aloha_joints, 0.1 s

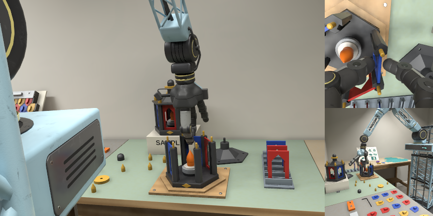R joints 17 47 0 99 2 26 -9, 754 -205 133, 13 -2 -99, 98 -17 13, 12, tips 0 -18 175, 30 120 161, 0 16 178, -30 119 162. Torso joints 677. Camera -205 -253 423, 97 13 -20, 12 -99 -8
[0.290, 0.818, -0.004, 1.732, 0.040, 0.457, -0.153, 0.08, 0.000, -0.018, 0.175, 0.030, 0.120, 0.161, 0.000, 0.016, 0.178, -0.030, 0.119, 0.162, 0.677]

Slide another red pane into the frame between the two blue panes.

[0.288, 0.783, -0.006, 1.737, 0.039, 0.488, -0.151, 0.08, 0.000, -0.018, 0.175, 0.030, 0.124, 0.157, 0.000, 0.017, 0.178, -0.030, 0.124, 0.158, 0.677]
